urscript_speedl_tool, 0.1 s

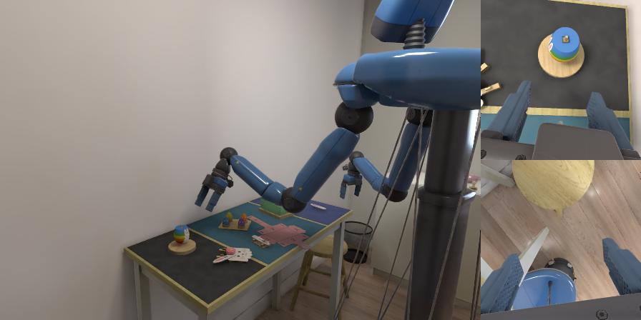R 622 522 1589, -5 99 13, 92 -1 39, 94. L -144 406 1101, -43 82 -37, -65 0 76, 68. Base. Camera 554, 0 20 98, 100 0 0

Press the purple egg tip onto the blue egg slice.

speedl(in_tool([0.000, 0.000, 0.000, 0.00, 0.00, 0.00]), a=5) # right
rq_move(0) # right
speedl(in_tool([-0.175, 0.000, -0.165, -0.36, -0.03, 0.52]), a=5) # left
rq_move(71) # left
set_base([0.000, 0.000, 0.00])
